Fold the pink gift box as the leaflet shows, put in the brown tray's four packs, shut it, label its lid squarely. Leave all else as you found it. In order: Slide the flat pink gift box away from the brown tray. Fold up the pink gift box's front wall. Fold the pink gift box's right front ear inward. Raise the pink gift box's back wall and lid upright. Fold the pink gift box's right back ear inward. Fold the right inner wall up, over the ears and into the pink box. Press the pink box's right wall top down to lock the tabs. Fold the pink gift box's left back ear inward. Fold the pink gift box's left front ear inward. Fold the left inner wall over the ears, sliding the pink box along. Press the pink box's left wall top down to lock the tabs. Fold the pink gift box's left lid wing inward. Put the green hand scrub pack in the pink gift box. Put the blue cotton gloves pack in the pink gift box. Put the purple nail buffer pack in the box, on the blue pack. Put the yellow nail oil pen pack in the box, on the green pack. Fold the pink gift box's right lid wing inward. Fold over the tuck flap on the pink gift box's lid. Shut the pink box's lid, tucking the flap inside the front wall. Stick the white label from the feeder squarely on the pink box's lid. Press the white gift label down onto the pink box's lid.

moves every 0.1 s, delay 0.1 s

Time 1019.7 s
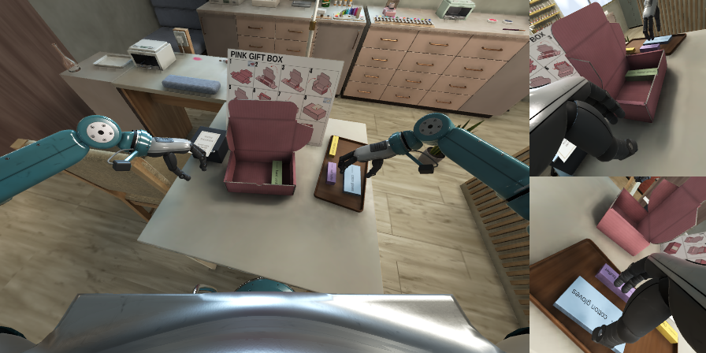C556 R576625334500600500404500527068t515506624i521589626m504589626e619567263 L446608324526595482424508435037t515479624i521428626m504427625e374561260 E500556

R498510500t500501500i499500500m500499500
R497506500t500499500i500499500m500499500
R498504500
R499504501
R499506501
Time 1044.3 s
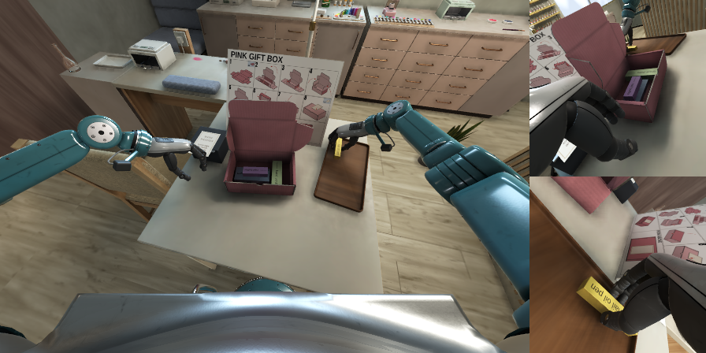C556 R572632371499599516407493536020t515528625i521562626m504563626e590567290 L446609324526595482424508435037t515479624i521428626m504427625e374561260 E500556

Rt501513497m500496499
Ri499493498
Rm500495499
Rm500495498
hold
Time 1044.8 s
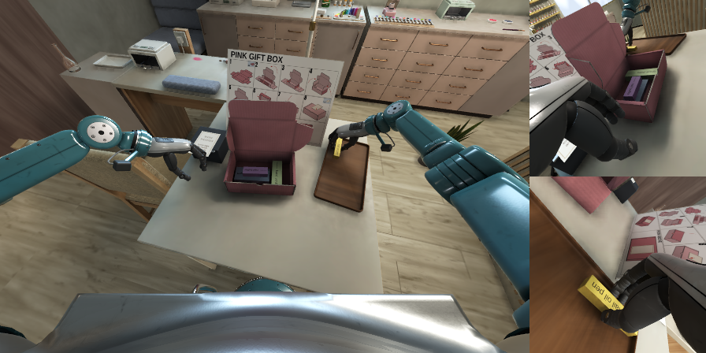C556 R572632371499599516407493536018t515530624i521562626m504563626e590567290 L446609324526595482424508435037t515479624i521428626m504427625e374561260 E500556

hold
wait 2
R500495501
R500488500
R500477497
R498469492
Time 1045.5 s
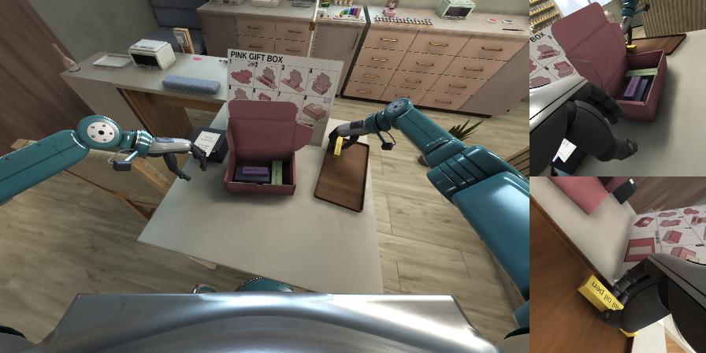C556 R572629371499599516407493536017t515530625i521562626m504563626e591567290 L446609324526595482424508435037t515479624i521428626m504427625e374561260 E500556

R494469481e537493480
R490474470500499500500
R485479459499498500500
R479482452499496501500
R475485449500494501500
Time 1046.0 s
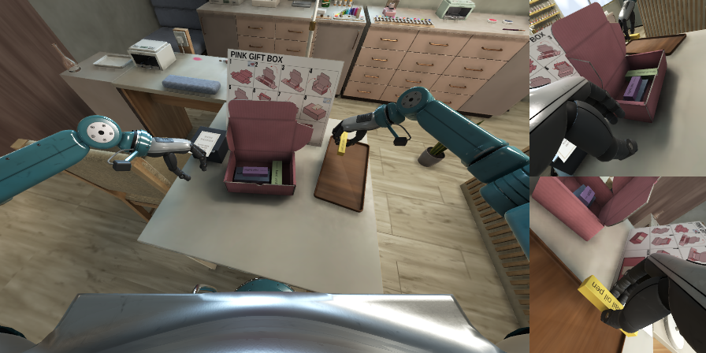C556 R568615360499599516407494535017t515530625i521562626m504563626e609564278 L446609324526595482424509435037t515479624i521428626m504427625e374561260 E500556

R473488449500492501500
R469490456499492501500
R465492464499492500500e506496494
R458494476500492500500t499511497e496499506
R453496487500493501500
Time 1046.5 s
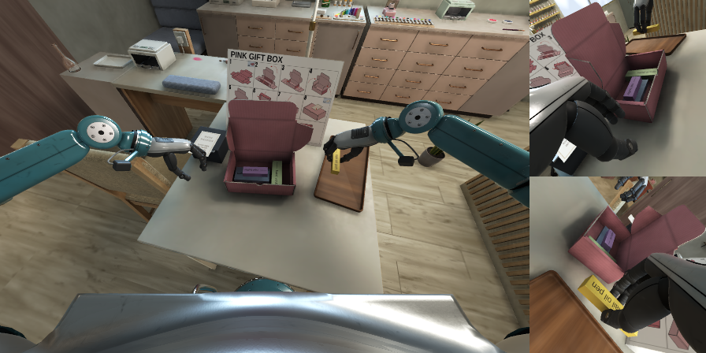C556 R553609336497599516403494524017t515530625i521562626m504563626e619562267 L446609324526595482424508435037t515479624i521428626m504427625e374561260 E500556

R447498496499494501500
R444500503499494500500
R441500507500494500500
R441500507500494500500
R450500506500495501500
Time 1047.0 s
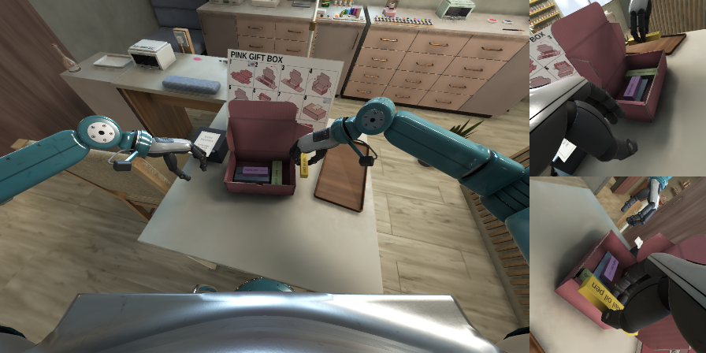C556 R526608334495599515401494512017t515530624i521562626m504563626e606566280 L446609324526595482424508435037t515479624i521428626m504427625e374561260 E500556

R462500505501497501500
R478500503501498500500
R491500500500499500500e494497505
R499500500
hold
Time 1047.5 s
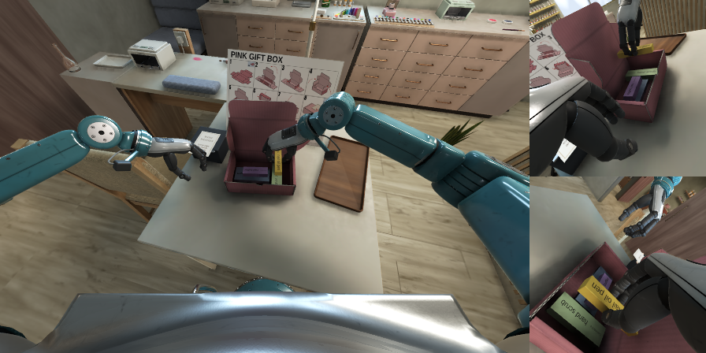C556 R509609336494599514400493506017t515530624i521562626m504563626e593568288 L446609324526595482424508435037t515479624i521428626m504427625e374561260 E500556

hold
hold
R499507500500501500500
R499515499500502500500
R499524500500502500500
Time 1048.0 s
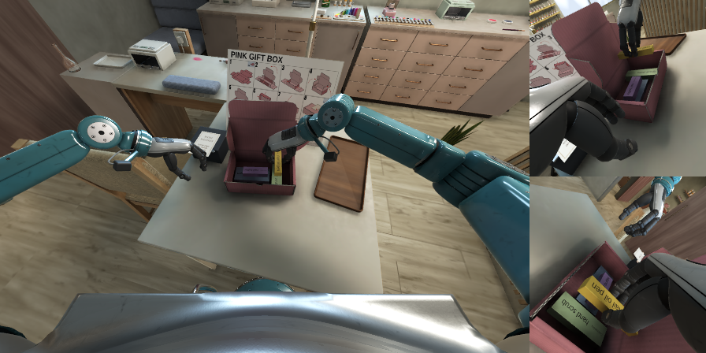C556 R509610336494599514401493508017t515530624i521562626m504563626e593568288 L446609324526595482424508435037t515479624i521428626m504427625e374561260 E500556

R500529501
R500530501
R501526501
R501518501
R500510501
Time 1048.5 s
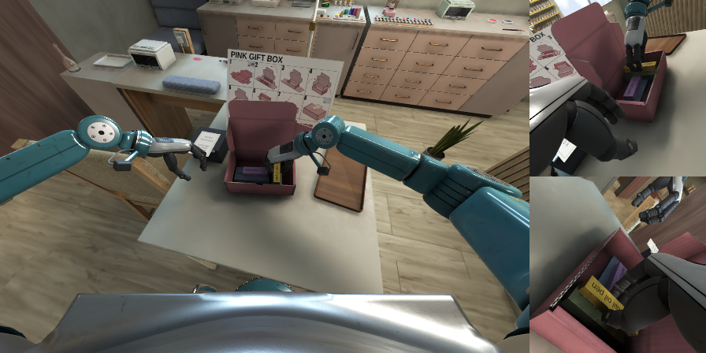C556 R509624336494599514401493509017t515530624i521562626m504563626e591574286 L446609324526595482424508435037t515479624i521428626m504427625e374561260 E500556

R499504500
hold
hold
hold
Rt500506499i500496499m500498499
Rt500501500i500499500m500499500
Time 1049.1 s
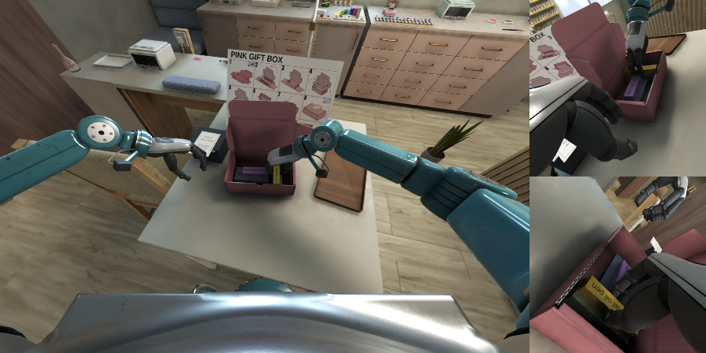C556 R509626337494599514401493509018t515530624i521562626m504563626e591575285 L446609324526595482424508435037t515479624i521428626m504427625e374561260 E500556

Rt500499500i500501500m500501500
Rt500499500i500502500m500502500
Rt500498500i500503500m500503500
Rt500498500i500503500m500503500
Rt500493500i500508500m500507500
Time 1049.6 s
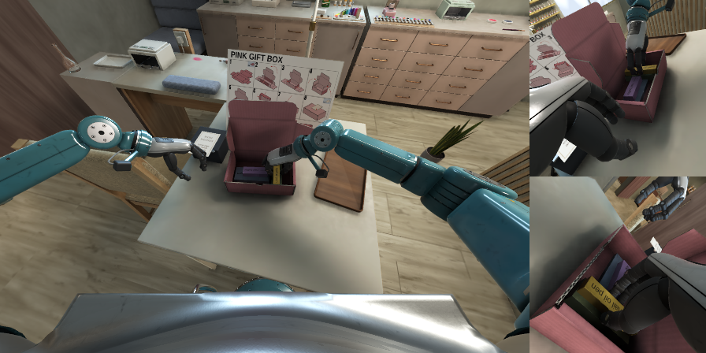C556 R509626337494599514401493509023t514527625i521565626m504566626e591575285 L446609324526595482424508435037t515479624i521428626m504427625e374561260 E500556

hold
hold
hold
hold
Rt501500500
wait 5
R500498500
R498490499 L505500500501502500500
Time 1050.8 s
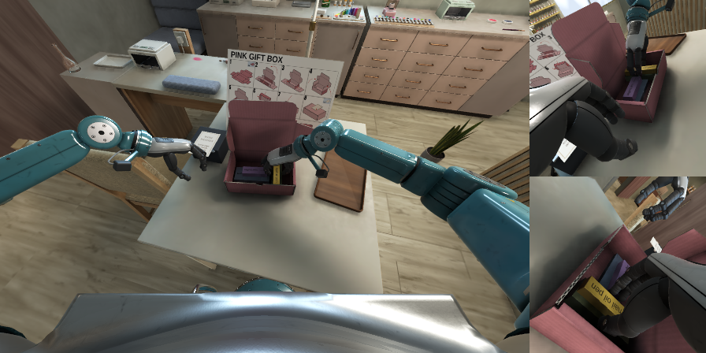C556 R509626337494599514401493509036t515521625i521572626m504572626e591575285 L446609324526595482424508435037t515479624i521428626m504427625e374561260 E500556

R496478496 L513500500502506502500
R497469494499502500500 L525501500504511504500
R502467494497505501500 L538501499507516506500
R515472494494510502500 L547501499508519507500
R532481495490517503500 L550502498509521507500
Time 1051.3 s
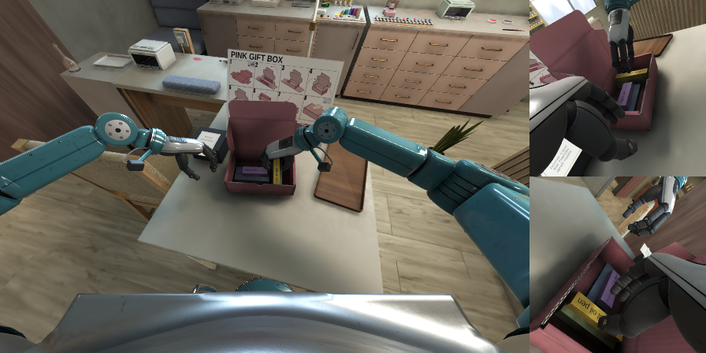C556 R508614334494599513401493512036t515521625i521572626m504572626e593571287 L456609324519597484415508447037t515479624i521428626m504427625e379564267 E500556

R544489496486524505500e536490480 L550502498509521507500e533505535
R549494497484527506500 L550502498509521507500
R549496501484529507500 L547504499508519507500
R545497505484530508500 L542508500507516506500
R539498510484531508500 L532514502505511504500
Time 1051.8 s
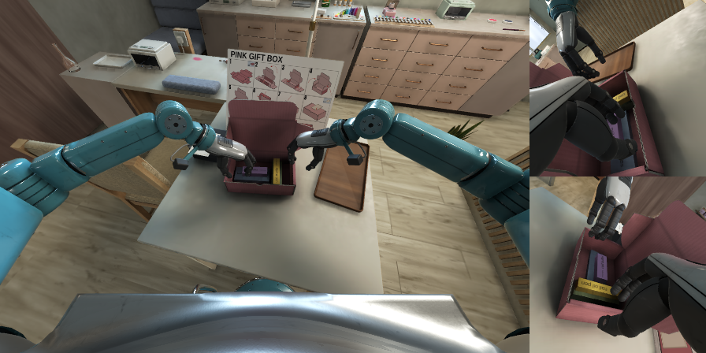C556 R529608332487599493415492553036t515521625i521572626m504572626e609566276 L481610324502600496402501483037t515479624i521428626m504427625e397567284 E500556

R534498514484532509500 L522522504
R528499518485532510500 L512529504
R524500522487530509500 L505533502500500500500
R516500527490522507500 L502532501
R507500534495513504500 L500529500
